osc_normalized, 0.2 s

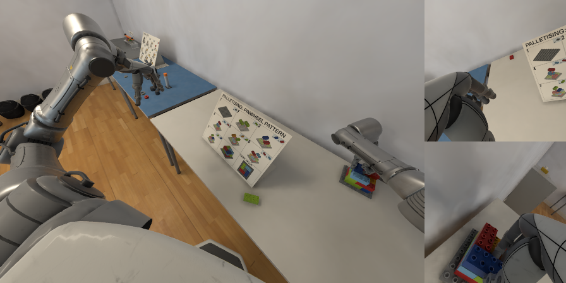R 731 -459 69, 2 -1 -100, -32 -95 1, 13, tips 15 30 134, 17 71 135, 7 48 68, -11 46 60. L 493 460 366, 0 0 -100, -100 0 0, 104, tips 9 10 133, 25 -112 135, 7 -113 135, -11 -113 131. Base. Camera 125 34 665, 61 27 -75, 40 -91 0

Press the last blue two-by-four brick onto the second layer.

[0.008, -0.003, -0.040, 0.000, 0.000, 0.000, 1.00, 0.000, 0.000, 0.000, 0.000, 0.000, 0.000, 0.000, 0.000, 0.000, 0.000, 0.000, 0.000, 0.000, 0.000, 0.000, 0.000, 0.000, 0.000, -1.00, 0.000, 0.000, 0.000, 0.000, 0.000, 0.000, 0.000, 0.000, 0.000, 0.000, 0.000, 0.000, 0.000, 0.000, 0.000]
